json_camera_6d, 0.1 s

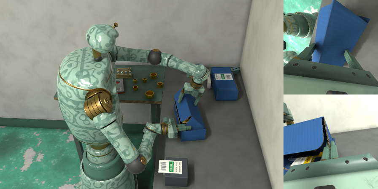R 259 178 1570, 99 -7 7, 10 60 -80, 2. L 270 44 1675, -26 78 57, 96 14 25, 95. Base. Camera 1222, -5 -79 -61
{"right": {"position": [0.259, 0.178, 1.570], "rotation": [-0.015, -0.799, -0.601, 0.099, 0.597, -0.796], "gripper": 0.002}, "left": {"position": [0.270, 0.044, 1.675], "rotation": [-0.113, -0.613, 0.782, 0.960, 0.136, 0.245], "gripper": 0.095}, "base": [0.000, 0.000, 0.000]}

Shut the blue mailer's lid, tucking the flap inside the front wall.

{"right": {"position": [0.257, 0.178, 1.571], "rotation": [-0.019, -0.794, -0.607, 0.125, 0.601, -0.790], "gripper": 0.003}, "left": {"position": [0.274, 0.043, 1.676], "rotation": [-0.069, -0.617, 0.784, 0.955, 0.186, 0.231], "gripper": 0.089}, "base": [0.000, 0.000, 0.000]}
